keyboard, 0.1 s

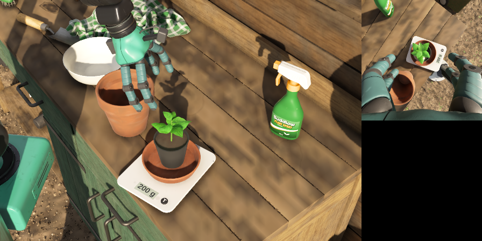R -71 703 809, 36 93 -10, -26 0 -96, 110, tips 19 -63 147, 18 63 147, -18 63 146, -18 -63 147. Camera 971, -1 71 71, 100 2 0

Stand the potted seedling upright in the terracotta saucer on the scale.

esc
